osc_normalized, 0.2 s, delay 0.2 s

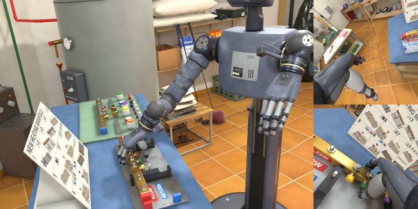R 619 -178 49, 0 -1 -100, 87 -49 1, 65, tips 15 7 125, 23 87 125, 6 87 125, -10 40 62, -22 39 56. L 500 300 307, 0 0 -100, -100 0 0, 96, tips 15 12 123, 21 -106 124, 4 -106 125, -13 -107 122, -28 -104 102. Base. Camera 1231 609 682, -64 -67 -38, -70 71 -8

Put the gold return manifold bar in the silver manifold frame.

[-0.018, -0.034, 0.158, 0.000, 0.000, 0.000, -0.36, 0.000, 0.000, 0.000, 0.000, 0.000, 0.000, 0.000, 0.000, 0.000, 0.000, 0.000, 0.008, 0.004, 0.000, 0.013, 0.000, 0.000, 0.000, 0.000, 0.000, 0.000, -1.00, 0.000, 0.000, 0.000, 0.000, 0.000, 0.000, 0.000, 0.000, 0.000, 0.000, 0.000, 0.000, 0.000, 0.000, 0.000, 0.000, 0.000, 0.000]
